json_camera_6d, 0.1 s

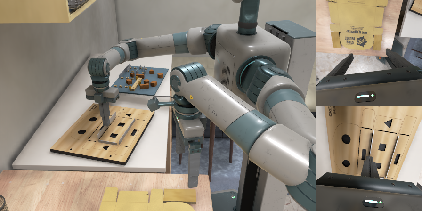R -225 74 1301, 3 87 50, 96 12 -25, 1. L 77 163 823, 3 86 50, -16 -49 86, 128. Base. Camera 761, -3 -87 -50
{"right": {"position": [-0.225, 0.074, 1.301], "rotation": [0.279, -0.488, 0.827, 0.960, 0.116, -0.255], "gripper": 0.001}, "left": {"position": [0.077, 0.163, 0.823], "rotation": [-0.987, 0.102, -0.125, -0.159, -0.493, 0.855], "gripper": 0.128}, "base": [0.000, 0.000, 0.000]}

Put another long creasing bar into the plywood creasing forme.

{"right": {"position": [-0.225, 0.079, 1.304], "rotation": [0.278, -0.488, 0.827, 0.960, 0.116, -0.255], "gripper": 0.000}, "left": {"position": [0.077, 0.163, 0.823], "rotation": [-0.987, 0.102, -0.125, -0.159, -0.494, 0.855], "gripper": 0.128}, "base": [0.000, 0.000, 0.000]}
